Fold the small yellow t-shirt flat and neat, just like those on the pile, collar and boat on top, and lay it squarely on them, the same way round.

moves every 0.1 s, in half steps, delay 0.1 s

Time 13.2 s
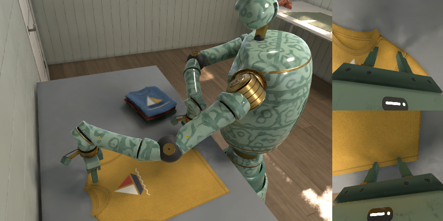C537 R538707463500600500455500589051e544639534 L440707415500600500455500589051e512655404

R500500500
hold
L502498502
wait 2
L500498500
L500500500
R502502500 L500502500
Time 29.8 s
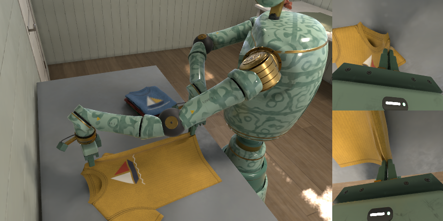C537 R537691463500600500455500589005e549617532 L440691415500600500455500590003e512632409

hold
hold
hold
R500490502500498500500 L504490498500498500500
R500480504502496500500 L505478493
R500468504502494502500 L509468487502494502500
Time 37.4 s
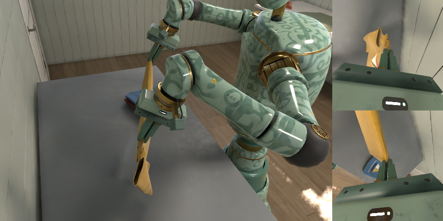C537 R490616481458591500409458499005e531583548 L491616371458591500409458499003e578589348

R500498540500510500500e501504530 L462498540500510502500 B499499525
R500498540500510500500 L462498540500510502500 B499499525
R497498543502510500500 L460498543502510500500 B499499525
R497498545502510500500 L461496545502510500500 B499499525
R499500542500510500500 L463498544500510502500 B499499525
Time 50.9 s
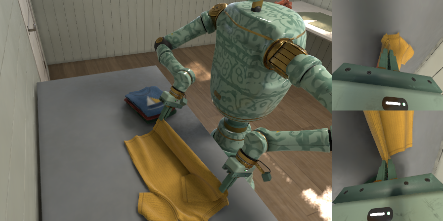C537 R505692485457587474426450456005e503636566 L560692391456586475425450456003e645611385

R541536528 L541534526
R543532527500502500500 L543532527
R546528529 L546528529
R546526529 L546526529
R546526529 L547526529
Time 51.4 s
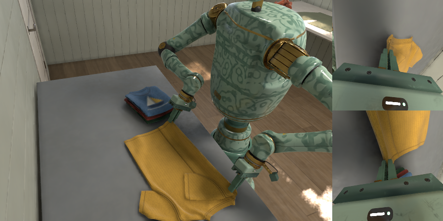C537 R517700492457587475425450456005e508643570 L571700398457587474425450456003e654617392

R546522529 L548524531
R541518528e513516511 L543518527
R535514522e507508505 L535514522
R519508512e484484486 L522508514
R508504503e462454462
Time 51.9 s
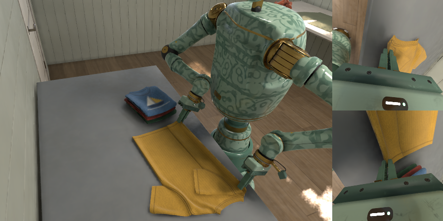C537 R527705499457586475425450456005e513648573 L582706405457587474425450456003e664619401

Re452434445
R500500500502500498500e455428439
Re462428434
Re470424427
R502500500e481424422
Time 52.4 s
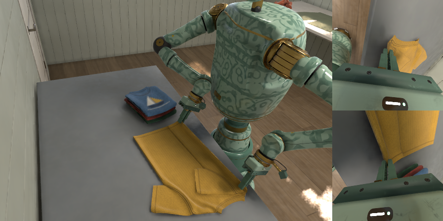C537 R527706499457586474425450457005e502632559 L583706405457587474425450456003e665619402

R502500502e491424420
Re501422415
R502500504e510434424 L502500502
R509502507 L507502505
R515504510 L513504509
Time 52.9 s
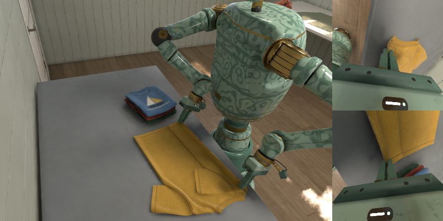C537 R528706499457586474425450457005e501613538 L583706405457587474425450456003e665619402

hold
hold
hold
hold
hold
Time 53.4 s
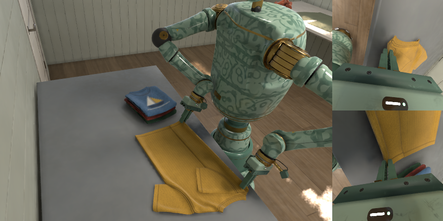C537 R529706500457587475425450457005e501614537 L584706406457587474425450456003e666619403

L502500500
hold
L502500500
hold
hold
R500500500500500500519 L500500500500500500520
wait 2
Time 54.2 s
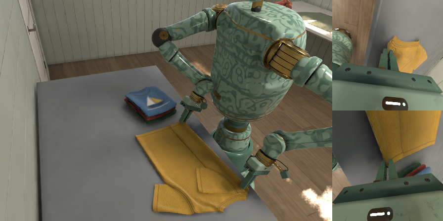C537 R529706500457587475425450457022e501614537 L585706406457587474425450456009e666619403

L500498502
hold
R504494504505498491500e492496517 L504494502505500493500
R507488505514498480500e482486534 L508486503512500483500e473470461
R507480507519500472500e479476543 L509478507515502474500e462462450
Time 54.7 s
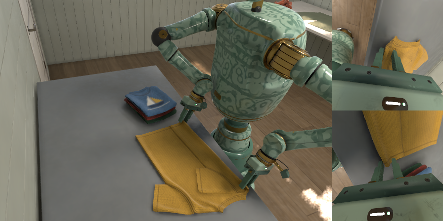C537 R530706500461589477423455455024e501613538 L585706406460589477424454455023e665618402

R509472507519500470500e481474542 L509472511517502472500e465468458
R506472501513500474500e486476534 L503472512513500476500e473484473
R500478498508500485504 L491478509508500483504e473500479
R489478493507500489500 L477478507509500487500e463500472
R481474488509500487500 L467474508510500485500e443498462
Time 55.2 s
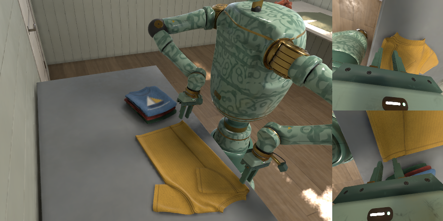C537 R531699501481597489416478451028e496607547 L585699409479597488416475451027e658612393

R476472485509500487500 L458472507508500485500e429496458
R476476485505500489500 L456476505505500489500e429490460
R476478485503500492503 L456478505503500494503e436494469
R474484487 L456482501503500494500e458522487
R472488485502500498500 L450486500504500496500
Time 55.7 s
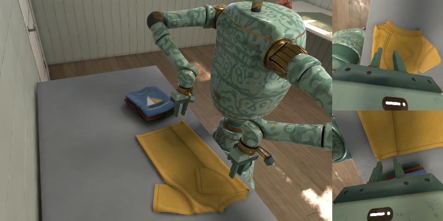C537 R525693497490599494414489450031e495599549 L574693410489599493414487450030e641611383

R472492483502500498500 L444490500
R468494481502500496500 L436494499502500498500
R462500480502502496500 L427500498502502496503
R459506478502502498503 L421504495504502498500
R459510476502500498504 L421506493504500498500
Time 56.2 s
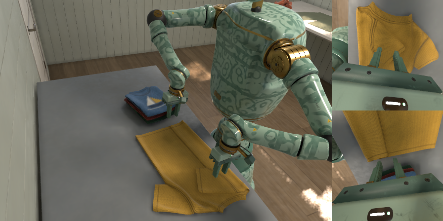C537 R515692492493600496414492450032e495598550 L558692410493600496413492451033e631630386

R459510478502500496500 L422508489502500498500
R459512478502502496500 L422510487502502496500
R459512478502502498500 L426512484e428538524
R459512476502500498500 L427512480502500498503e432532524
R459512476502500498500 L429510476e432522522
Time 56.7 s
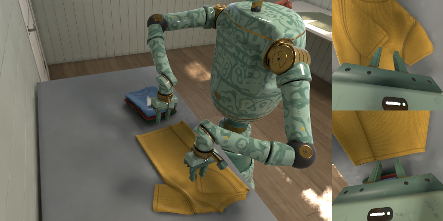C537 R503696485497600499413497451035e496603547 L535695406497600499413497452036e608645393

R459510476500500498503 L430508472500500500500e434514521
R457506475500502500500 L430506468500500500500
R457506477500502500500 L434506467500500500500
R457504475500500498500 L436506465500500500500
R459502474500500498500 L437504463
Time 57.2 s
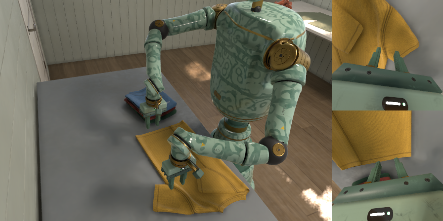C537 R492698479499600499413499451038e498608542 L516697398499600500412499452036e589646399

R463502478 L442502466500500500500
R468502481502502500500 L452502469
R476500487 L465500476
R485500490 L476500483
R491498495 L489500489
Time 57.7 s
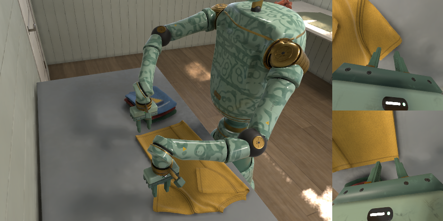C537 R484698474500600501412501452038e501611537 L505698391500600501412500453036e577643402

hold
hold
hold
R494512499 L502512500
R490524497498498500500 L504524500500498498500
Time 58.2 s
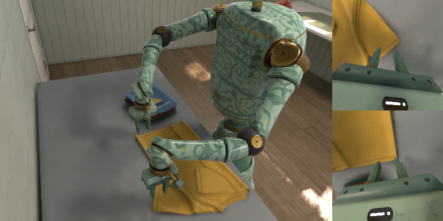C537 R483698474500600500412500452038e501612537 L504698390499600500412500452036e576643403

R490530497 L504530500
R488530499 L504528500498498500500
R490530499 L506528499498498500500
R492526497 L506526499
R494516499 L502516500
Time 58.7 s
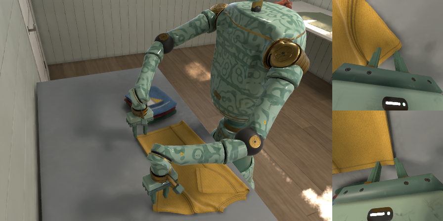C537 R480707473500600500413500451038e504619534 L505706390500600500413500451036e575644404

R498504500500498500500
hold
hold
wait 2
R500500500 L500500500
R500502500 L500502500
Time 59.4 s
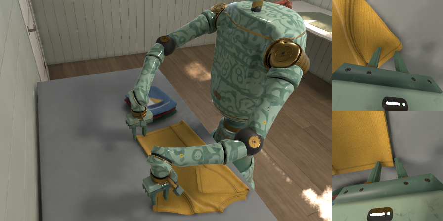C537 R480708473500600500413500450038e506620532 L505708390500600500413500451036e575645405

R500504500 L500504502
R500506500 L502506502
R500506502 L502506502
R502504502 L500506500
R500504500 L500504500
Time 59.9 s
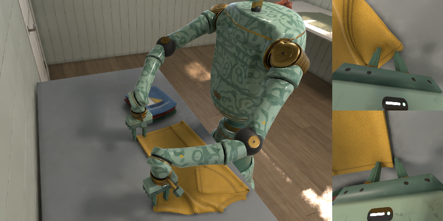C537 R479709473500600500413500450038e506621532 L505709390500600500413500451036e575645405

R500506500 L500506500
R500506500
R500506500
hold
hold
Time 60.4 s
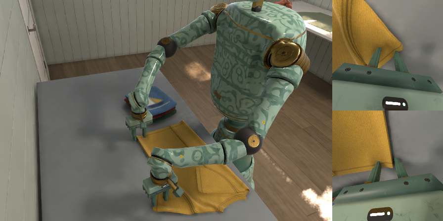C537 R479710473500600500413500450038e507622531 L505709390500600500413500451036e575645406

R502506500500500500496 L502504502500500500497
R504504502 L504504502
R504504504498500502496 L504506504500500500493
R504506504 L506506503
R504506504500500500494 L506506503502500498497
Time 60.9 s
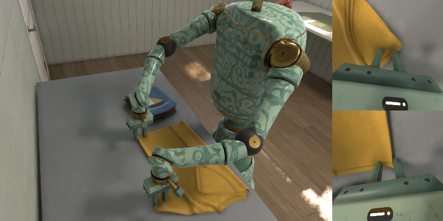C537 R480710473500600499413499450030e506622532 L505709390499600499413499451028e576646405

R504504504 L506506503
R504504502500500500497 L506506503500500498496
R506506503 L508506503
R506504503500500500496 L508506503500500500495
R506504503 L508506503
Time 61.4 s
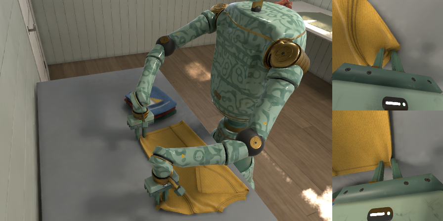C537 R481710474500600500413500450017e506622533 L506709391500600499413500451017e577646405

R504506504500500500496 L506506503502498498497
R504504504 L506506503
R504504504500500500496 L506506503500500500496
R504504504 L508506503
R504506504500500500495 L508506503500500498495
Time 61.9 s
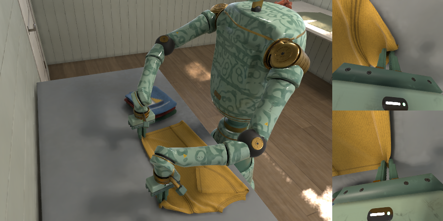C537 R482710475500600500413500450009e505621534 L507709392499600499413499451010e579647404

R506504503 L508506503502500498495
R506504503
hold
R502506502 L504506502
L504506502500500498490
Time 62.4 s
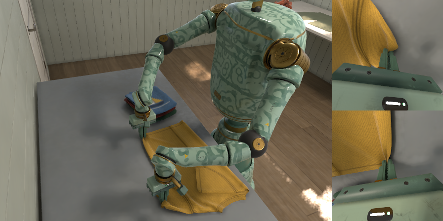C537 R483710475500600500413499450003e504621535 L508709392500600500413500451004e579647404

hold
hold
R502498502 L504492502
R502490502 L504480502
R502486502 L504472502
R504486504 L506470503
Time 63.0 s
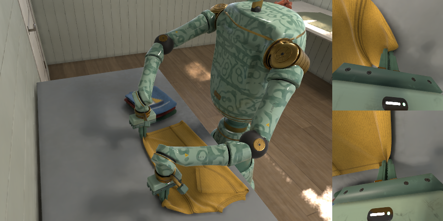C537 R483709475500600500413500450003e504620536 L508708392500600500413500451003e580647404

R502486504 L508470503
R502486504 L509468505
R504486502 L511466507
R506486503 L515466508500500500500
R507486505498502504500 L517466510498500504500
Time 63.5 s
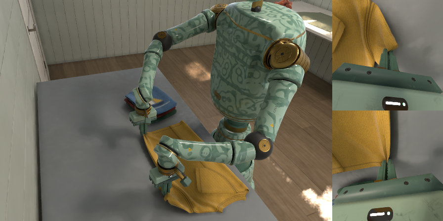C537 R484706476500600500413500450003e502617537 L510699393500600500413500451003e583645401

R509486505495500507500 L521466512495500509500
R511486505495500509500 L524468515495500509500
R511486507495500511500 L526468515495500509500
R511486507493500511500 L530470517495500511500
R513488509493500511500 L534472520495500511500
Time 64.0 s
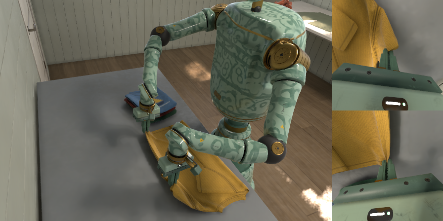C537 R486702477493600496413492451003e499613542 L516690397493600495413492451003e592644396

R513490509493500511500 L539474522495500511500
R515490508495500511500e493478511 L539476522493500511500
R515492508493500511500e493480509 L541482524493500511500
R517492508493500511500 L543486523493500511500
R517496510493500511500 L545488525495500511500e552494494
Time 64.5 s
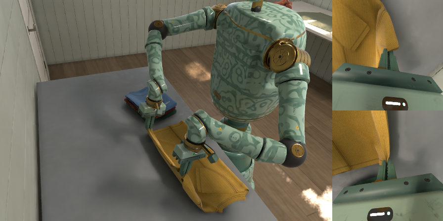C537 R489700479483598490415480452003e497608546 L526684402483598490415480452003e605642391

R515496510493500513500 L545490525493500511500
R515498510493500513500 L545498527493500511500
R515500508493500513500 L545502527493500511500
R515502508493500511500 L545506525493500511500
R515502508493500511500 L545508525493500511500
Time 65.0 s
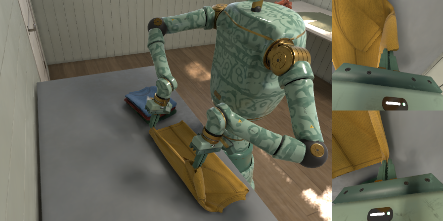C537 R494699481472595484417468453003e496606548 L538682409473595484418468453003e619639390

R515504508493500513500 L541512524493500511500
R513506509493500513500 L539516522493502511500e549496509
R511506507493500511500 L536520520493502511500
R511506507493500511500e502510498 L534522518493500511500
R511508507495500511500 L530524517493500511500
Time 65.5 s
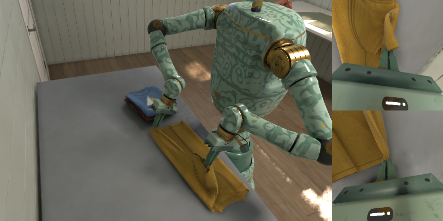C537 R497700483463590478422457456003e496609550 L549686415463590478421457456003e632637391

R509508505495500511500 L526524515495500511500
R508510503493500511500 L524526515495500511500
R506508503493500511500 L520526514495500511500
R504508504495500509500 L517528510493500511500
R504508502495500509500e505530511 L515528508495500509500
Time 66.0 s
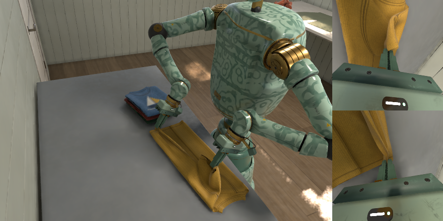C537 R499703484454585474426447458003e497613550 L555693419454585474426447458003e641637394

R504508502e506532515 L513526507496500504500
R502508502498500504500e505526511 L509524505498500502500
R500508502 L506524503
R500506500498500500490 L504522502
R500506500 L502520500
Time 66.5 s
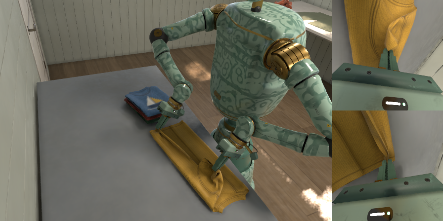C537 R500705485450582472429443459003e498620553 L558700421451582471429443460003e645639398

R500506502 L502518500
hold
L500502502
hold
L500500500
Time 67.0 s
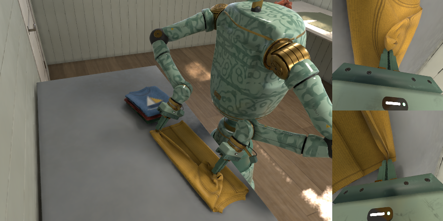C537 R500706485450582471429443460003e498620553 L559703421451582472428443460003e645640399

hold
R500498500500500500523 L500498500500500500523
R500496500 L500496500
R504494502502502498500 L504494502502500498500
R513492509505502493500 L511492507505502493500
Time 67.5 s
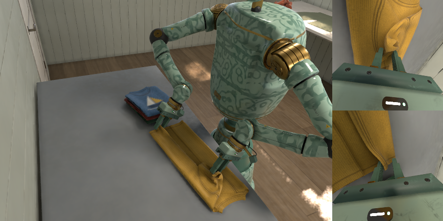C537 R500706485451582471428443460026e498620553 L558703421451582472428443459026e645640398

R522490514509500489500 L520490514508502485500
R528490519510500485500 L526488519512500479500
R535488522512500481500 L529488521513500476500
R539486524513502476500 L529488525515502474500
R535486522512504479500 L523486524513504474500
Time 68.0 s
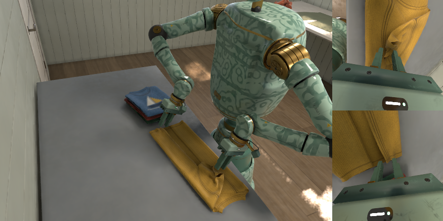C537 R508703490464591481420459456026e496615554 L565700426467593482419462455026e642637395

R524488515508506485500 L510488517508506483500
R519490512507510489503 L498490514507506487503
R521488512507512487500 L492490517507508487500
R526486513506516485504 L488486519506512485500
R528484515506520483500 L483486526508516483500
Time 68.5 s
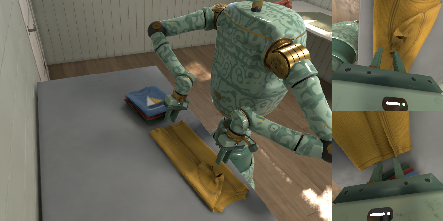C537 R514700493474596488413472461030e496612554 L565697430478597490412476459029e638639395

R530482515506522481500 L475486531508518483500
R526482513504524483500 L467486532504522485500
R521484512504528485503 L460488535503528488504
R519486508503528488500 L454490535503528490500
R519486506503526490500 L454492535501526492500
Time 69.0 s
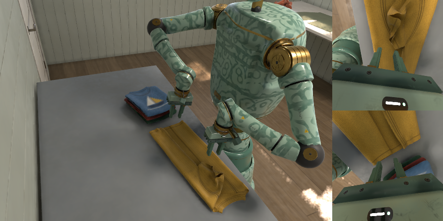C537 R521695497487599497403486481033e495609554 L557694438490599497403490478033e623649397

R517488504503522490500 L457494533501524494500
R512490503501518490500 L463494526501520494500
R508492501501514494500 L472496519502514496500
R506496501502510496500 L483498514502508498500
L495498507
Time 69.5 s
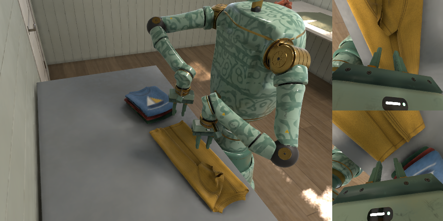C537 R524693497494600500400494499033e495607554 L547693446496600500400496496033e605654402

L498498500
L500498500500500500500
L500500500
L502500498500502500500e504504504
L501500492500506500500e506502501
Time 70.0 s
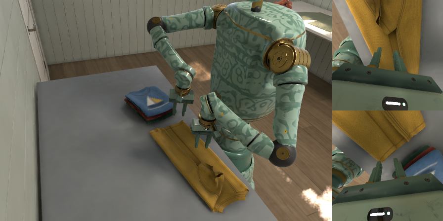C537 R524693497495600500400495500033e495607554 L547693445496600500400496497033e605654402

R500498500 L502500484500512498497e509498495
L503500475500520498500
L503500472500526498495
L504502465500530498500
L504502461500532498496
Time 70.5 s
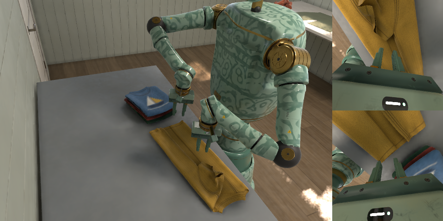C537 R524693497495600500400495500033e495607554 L547693440498600500401498513025e607653400

L502502460500532498500
L501504458500532498496
L501508458500532498500
L501510458498534498497e520496496
L500510460500534500500e518498498
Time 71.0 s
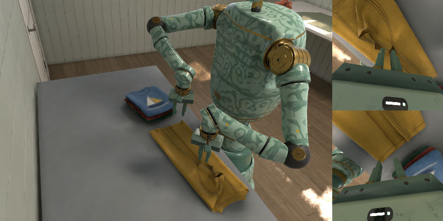C537 R524693497495600500400495500033e495607554 L547695428500600500411500545014e613649397

L499512458500534498500e516496498
L499514458500532500500
L502518460500532500500
L504520463500534500500
L507520471498534500500
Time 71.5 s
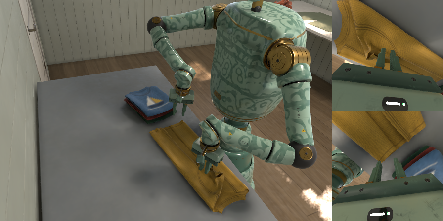C537 R524693497495600500400495500033e495607554 L547699418501600501427500568014e616648396

L514520482498534502500
L521518492500528502500
L530516503500518500500e531500505
L538514514500510500500
L538510520
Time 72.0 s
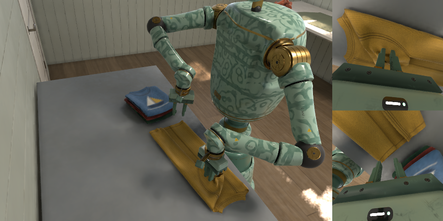C537 R524693497495600500400495500033e495607554 L554704415500600500446500584014e624647397

L539506524500502500500
L539502524
L537500524
L537502524
R502500500500502500500 L537504524e527496505
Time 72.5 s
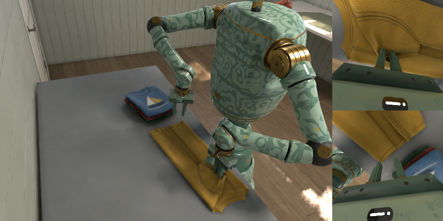C537 R524693497495600500400495500033e495607554 L564705421500600500447500585014e632644396

R502500500500506500500 L537502526e527498507
R502500502500510500503 L537498526
R504502502500516500500 L535494528
R504502502500522498500 L529488529
R506502501498526498500 L517480530
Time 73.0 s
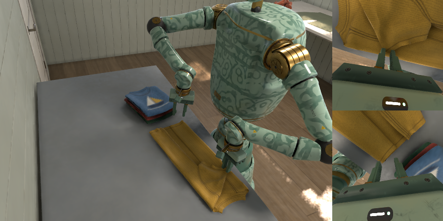C537 R525693497495600501401495512036e495607553 L573704429500600500446500584014e638643397

R506502501498526498500 L503474528500500498504
R506504501500528498500 L487472528
R504504502500528498500 L475472527500500500503
R504502502500526500500 L469472526
R506502501498528500503 L464474524
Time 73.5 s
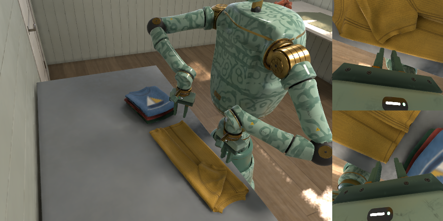C537 R526694498496600501407496536036e495608553 L570697436500600500446500584021e631647398

R506502501498528498500 L462478522e449528512
R506502501500526498500 L462482524500502500503
R506502501500526498500 L462486524
R506504501500528498500 L462490524
R506504501498528498500 L462492522
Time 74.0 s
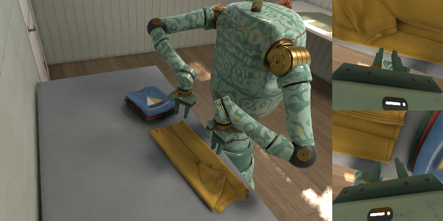C537 R528695498498600501419498559039e495608553 L559693442500600499447500585024e617653400

R506502501498528498500 L462494522500500500504
R506502501500528498500 L464498524
R508502501500528498503 L464500524
R508502501500526498500 L464502522
R506502501500526498500 L464502522502502500503
